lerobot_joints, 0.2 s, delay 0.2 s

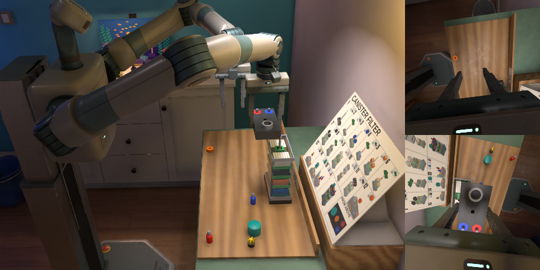R joints 121 11 -119 78 -55 77 144, 662 -31 1095, 0 0 -100, -100 -2 0, 79. L joints 115 40 -108 109 107 -83 -24, 566 200 1049, 0 0 -100, 100 1 0, 63. Torso joints 694. Base. Camera 513 -1119 1720, -5 85 -52, 100 2 -5
{"right_j1.pos": 120.9, "right_j2.pos": 10.8, "right_j3.pos": -119.1, "right_j4.pos": 78.3, "right_j5.pos": -55.1, "right_j6.pos": 76.6, "right_j7.pos": 144.5, "right_grip.pos": 62, "left_j1.pos": 114.6, "left_j2.pos": 39.8, "left_j3.pos": -108.0, "left_j4.pos": 109.2, "left_j5.pos": 107.0, "left_j6.pos": -82.6, "left_j7.pos": -23.9, "left_grip.pos": 49, "t1.pos": 694.0, "forward.pos": 0.0, "left.pos": 0.0, "turn_left.pos": 0.0}

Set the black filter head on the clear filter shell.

{"right_j1.pos": 120.5, "right_j2.pos": 10.7, "right_j3.pos": -119.4, "right_j4.pos": 78.4, "right_j5.pos": -55.3, "right_j6.pos": 76.2, "right_j7.pos": 145.0, "right_grip.pos": 58, "left_j1.pos": 114.6, "left_j2.pos": 39.8, "left_j3.pos": -108.0, "left_j4.pos": 109.2, "left_j5.pos": 107.0, "left_j6.pos": -82.6, "left_j7.pos": -23.9, "left_grip.pos": 49, "t1.pos": 694.2, "forward.pos": 0.1, "left.pos": 0.0, "turn_left.pos": 0.0}
